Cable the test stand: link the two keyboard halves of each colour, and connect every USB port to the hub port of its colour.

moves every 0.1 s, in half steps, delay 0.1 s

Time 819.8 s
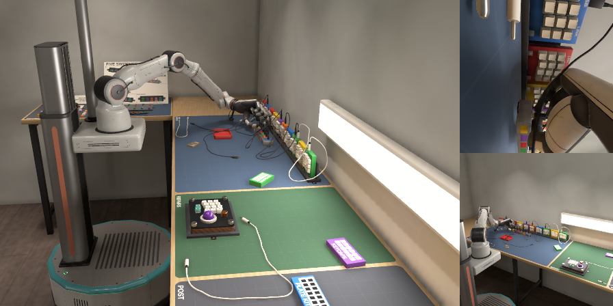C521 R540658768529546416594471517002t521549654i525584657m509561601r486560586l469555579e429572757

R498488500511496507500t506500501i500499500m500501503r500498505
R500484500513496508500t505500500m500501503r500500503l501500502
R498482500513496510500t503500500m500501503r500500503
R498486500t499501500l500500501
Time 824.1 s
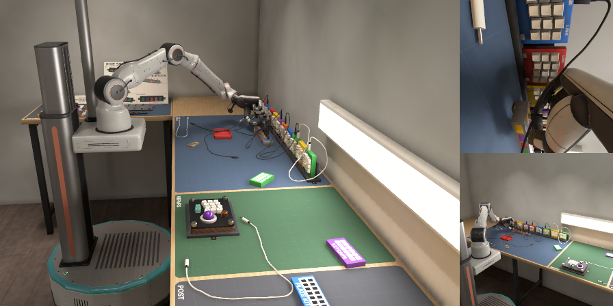C521 R540657769524558422597482517000t521552654i527580657m509564589r486561580l469560572e428563753

Rt500499500i499505501
R502496500500502500500
R502494500
R502484498498502498500i500505501
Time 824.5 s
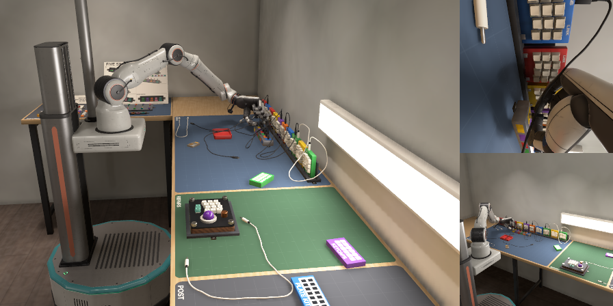C521 R540657769524558422597481517001t521550654i526581656m509564589r486561580l469560572e428563753

R501472496493502495500
R501470494493504495500
R503474492493504495500
Ri499503500
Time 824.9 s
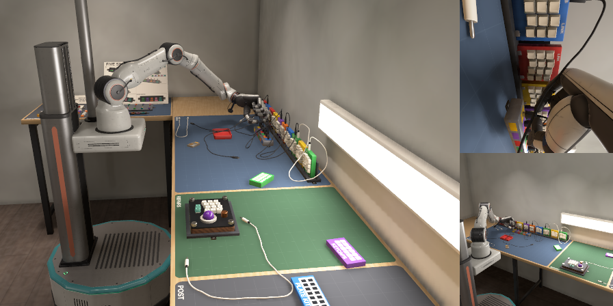C521 R540653768525554420596479516002t521550654i526584657m509564589r486561580l469560572e428562753

hold
R498496498
R498496498i500500501
Ri501499500
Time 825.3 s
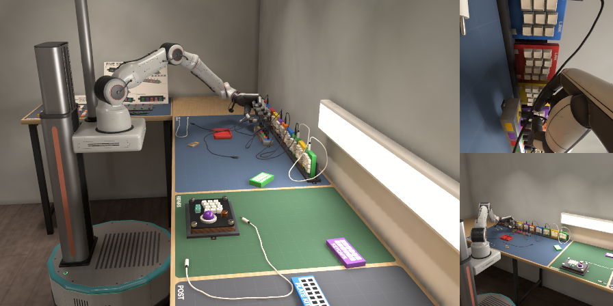C521 R540652768525553419596478516003t521551654i525586657m509564589r486561580l469560572e428562753

Rt502500500i501498500m500498507r500497504l501497504
Rt504502500i500496499m499498517r500496514l501496512
Rt503504500i500494499
Ri500495500
